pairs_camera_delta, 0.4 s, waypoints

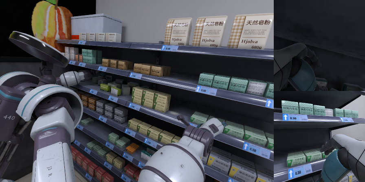R 336 197 688, 15 43 89, 90 -43 6, 119, tips 21 -14 152, 30 130 154, 6 130 154. L -290 -172 1554, 88 44 20, -25 76 -61, 61, tips 22 -17 153, 29 -99 154, 6 -99 155. Base. Camera 1501, 10 -96 -26

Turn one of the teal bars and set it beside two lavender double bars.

R: position x=+0 y=+0 z=+0 rotation rx=+0.1 ry=+0.0 rz=+0.0 thumb thumb_x=+0 thumb_y=+0 thumb_z=+0 index index_x=+0 index_y=+0 index_z=+0 middle middle_x=+0 middle_y=+0 middle_z=+0 | L: position x=+29 y=-2 z=+60 rotation rx=+2.9 ry=-5.8 rz=+8.8 grip=+1 thumb thumb_x=+0 thumb_y=+0 thumb_z=+0 index index_x=+0 index_y=+0 index_z=+0 middle middle_x=+0 middle_y=+0 middle_z=+0 | base forward=+0 left=+0 turn_left=+0.0
